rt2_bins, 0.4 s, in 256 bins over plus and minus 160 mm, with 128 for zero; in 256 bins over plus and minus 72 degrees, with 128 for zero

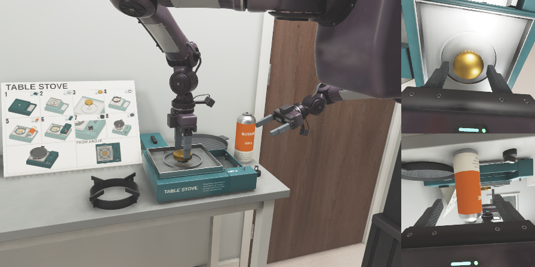R 524 -27 119, 0 93 -38, -100 0 0, 96. L 436 314 103, 0 0 -100, -100 -4 0, 70. Base. Camera -448 586 476, 89 -33 -33, -34 -94 4

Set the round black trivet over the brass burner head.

0 128 128 128 128 128 128 32 120 162 146 118 122 147 190 128 128 128
